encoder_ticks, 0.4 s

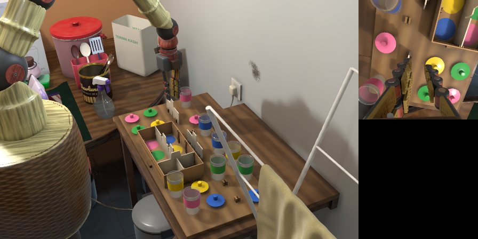R joints -36 41 31 72 -1 37 103, 564 379 176, 0 -1 -100, -92 -39 1, 22. Torso joints 418. Base. Camera 253 -1132 1085, 18 81 -56, 97 -25 -5
1644,2514,2403,2863,2040,2464,3223,22,418,0,0,2048

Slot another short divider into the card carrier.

1602,2609,2359,2759,2049,2509,3417,22,418,0,0,2048
